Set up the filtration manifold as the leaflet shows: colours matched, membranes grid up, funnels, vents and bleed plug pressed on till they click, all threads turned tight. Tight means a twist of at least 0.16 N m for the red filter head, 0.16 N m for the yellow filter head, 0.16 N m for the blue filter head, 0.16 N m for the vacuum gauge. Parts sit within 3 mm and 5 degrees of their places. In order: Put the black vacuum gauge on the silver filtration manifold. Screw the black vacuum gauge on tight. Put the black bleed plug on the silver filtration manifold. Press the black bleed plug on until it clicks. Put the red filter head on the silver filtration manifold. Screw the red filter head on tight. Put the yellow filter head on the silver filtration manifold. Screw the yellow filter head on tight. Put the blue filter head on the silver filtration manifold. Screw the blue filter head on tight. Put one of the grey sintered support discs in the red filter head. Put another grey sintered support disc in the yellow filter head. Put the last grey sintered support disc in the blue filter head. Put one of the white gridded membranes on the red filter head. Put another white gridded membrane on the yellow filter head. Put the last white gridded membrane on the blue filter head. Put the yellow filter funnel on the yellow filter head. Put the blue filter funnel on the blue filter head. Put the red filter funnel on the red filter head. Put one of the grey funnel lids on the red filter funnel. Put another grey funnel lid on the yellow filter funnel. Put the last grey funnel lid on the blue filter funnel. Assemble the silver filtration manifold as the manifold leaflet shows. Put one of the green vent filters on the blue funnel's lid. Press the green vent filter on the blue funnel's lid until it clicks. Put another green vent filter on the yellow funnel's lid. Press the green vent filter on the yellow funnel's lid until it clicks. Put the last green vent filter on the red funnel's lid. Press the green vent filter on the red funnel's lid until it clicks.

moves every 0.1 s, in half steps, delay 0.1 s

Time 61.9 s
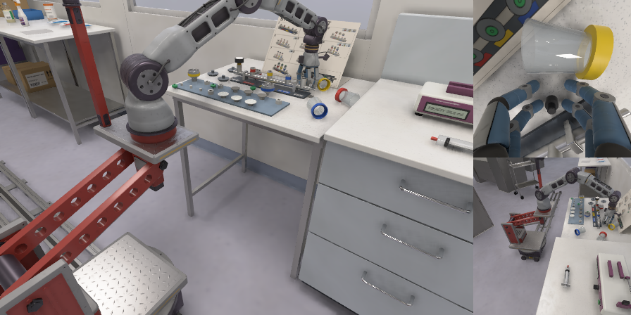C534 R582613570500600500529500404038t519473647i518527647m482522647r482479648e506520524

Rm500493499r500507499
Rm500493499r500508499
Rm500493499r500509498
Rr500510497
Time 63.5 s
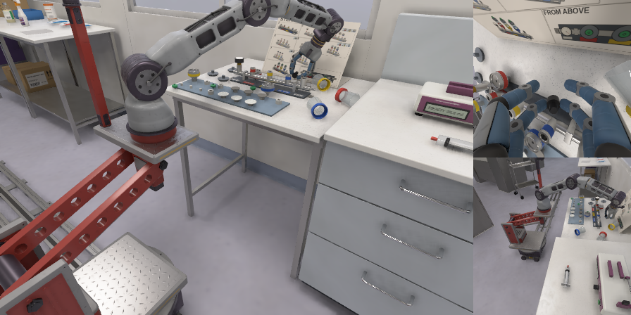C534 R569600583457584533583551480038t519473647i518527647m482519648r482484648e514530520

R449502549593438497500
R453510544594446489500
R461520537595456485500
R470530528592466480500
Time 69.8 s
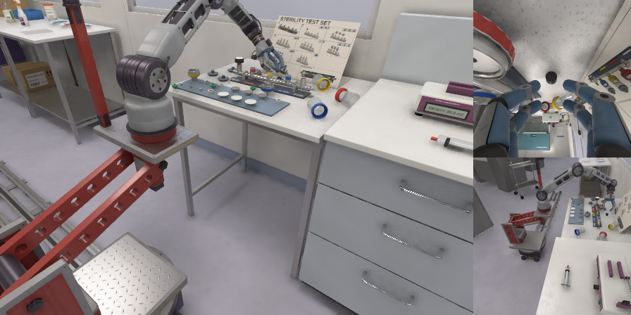C534 R552606599554571455564500577034t519475646i518525646m482525646r482475646e475520555

R521528483
R509514491
hold
hold
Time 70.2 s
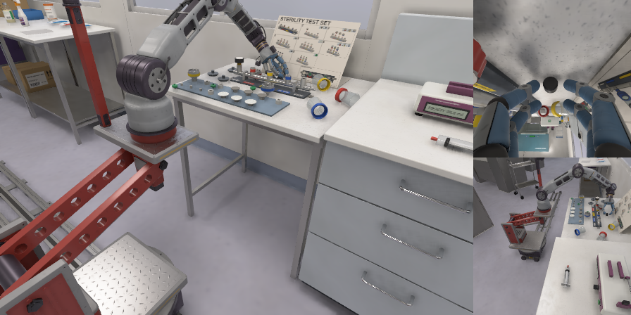C534 R556610596554571455564500577037t519473647i518527647m482526647r482474646e477522554

hold
Rt500509500i500494500
Ri500496501
Ri500496501
Ri500495501
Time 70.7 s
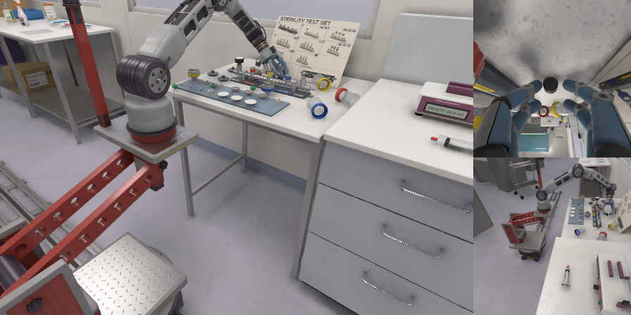C534 R556610596554571455564500577026t519481647i518523647m482526647r482474646e477521554

Ri500494500
Ri500493499
Ri500492499
Rt499500500i500492498
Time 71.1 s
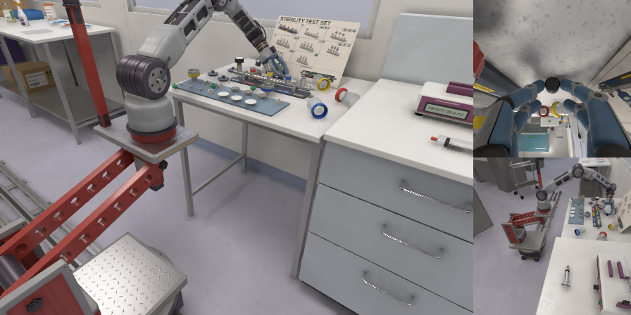C534 R556610596554571455564500577021t519482647i518519648m482526647r482474646e477521554

Rt499501500
Rt499503499
Rt499505499
Rt500507498
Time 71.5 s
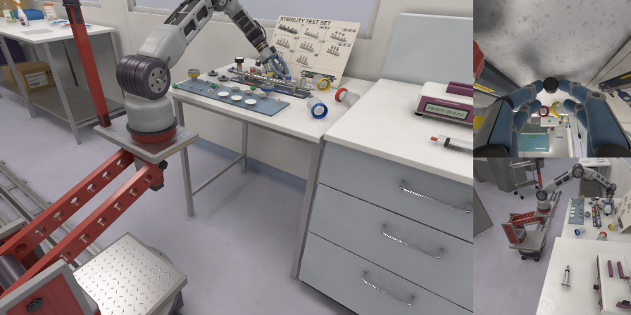C534 R556610596554571455564500577020t518480647i518516647m482526647r482474646e477521554

Rt501509497
R502492498499506508500
R505478495499514520500
R512466486499522534500
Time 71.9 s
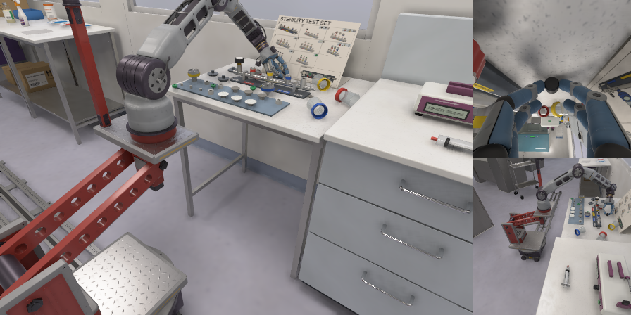C534 R556609596551572453566503575019t518483646i518518648m482526647r482474646e479523554

R518458472502526543500
R524458457507526551500
R530450442514526558500
R541448423523524564500
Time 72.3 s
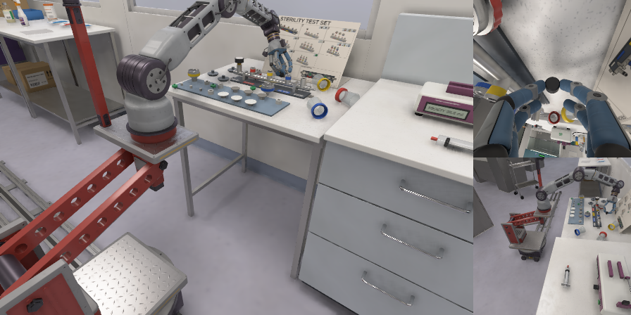C534 R559601589519584449574522564019t519483646i518519648m482527647r482473646e491529549

R550448404533522567500
R555452393545516567500
R556462389558512565500
R554474386569508558500
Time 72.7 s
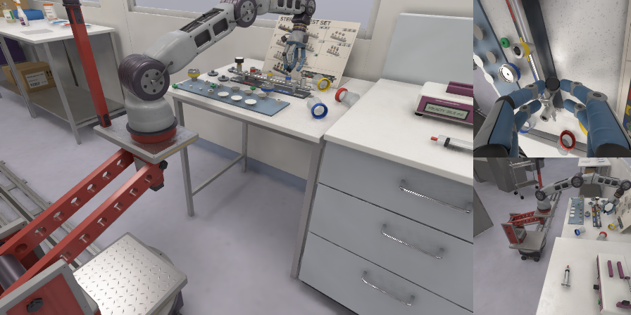C534 R567592571473592472568539562019t519483646i518519648m482527647r482473646e510534531

R552490388582504552500
R543506405588500538500
R532528430585500526500
R518532460565500513500
